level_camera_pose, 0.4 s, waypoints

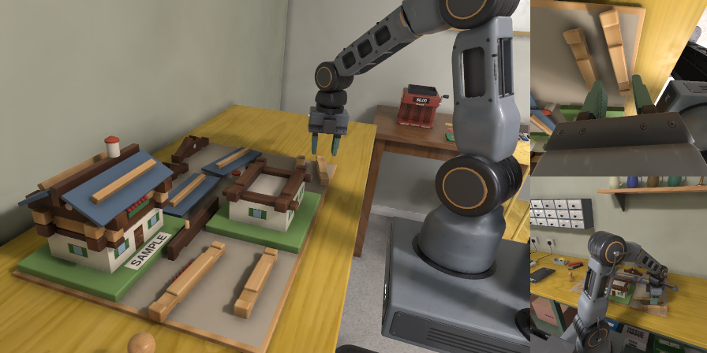R 175 353 904, 0 100 0, 100 0 -8, 41. Base. Camera 1289, 2 44 90, 100 -6 0
R544588476500600500600500492041 B500500500

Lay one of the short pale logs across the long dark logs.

R545596479500600500600500494041
